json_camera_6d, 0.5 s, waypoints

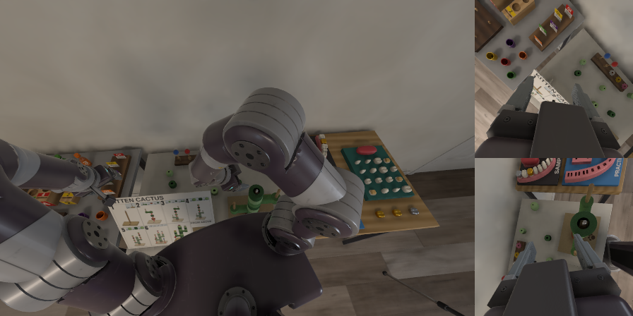R 8 70 664, 44 15 88, 43 83 -36, 78. L -459 89 617, -28 22 93, 76 -54 36, 78. Base. Head -20 57. Camera 948, 0 -55 -84
{"right": {"position": [0.008, 0.070, 0.664], "rotation": [0.787, -0.536, -0.306, 0.428, 0.831, -0.355], "gripper": 0.078}, "left": {"position": [-0.459, 0.089, 0.617], "rotation": [-0.587, -0.810, 0.015, 0.759, -0.544, 0.357], "gripper": 0.078}, "base": [0.000, 0.000, 0.000], "head": [-0.351, 0.990]}

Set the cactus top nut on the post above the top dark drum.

{"right": {"position": [0.094, -0.001, 0.825], "rotation": [0.822, -0.568, 0.036, 0.555, 0.787, -0.270], "gripper": 0.078}, "left": {"position": [-0.459, 0.089, 0.618], "rotation": [-0.587, -0.810, 0.016, 0.759, -0.543, 0.359], "gripper": 0.078}, "base": [0.000, 0.000, 0.001], "head": [-0.350, 0.990]}
